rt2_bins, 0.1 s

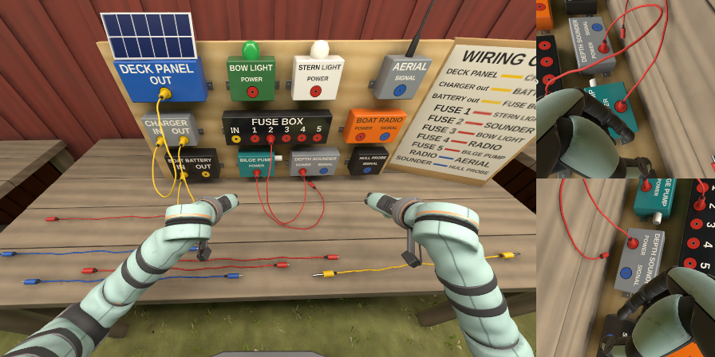R 470 -298 151, 50 -50 -71, 71 70 0, 12, tips 13 22 104, 13 57 105, 5 37 63. L 493 130 129, 57 42 -70, -59 81 1, 12, tips 13 -22 104, 13 -57 106, 5 -37 62. Base. Head 0 36. Camera 152 -1 561, 72 0 -70, 0 -100 0

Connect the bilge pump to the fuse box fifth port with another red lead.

0 128 128 128 128 128 128 218 128 128 128 128 128 128 128 128 128 130 111 126 128 128 124 217 128 128 128 128 128 128 128 128 128 128 128 128 128 128
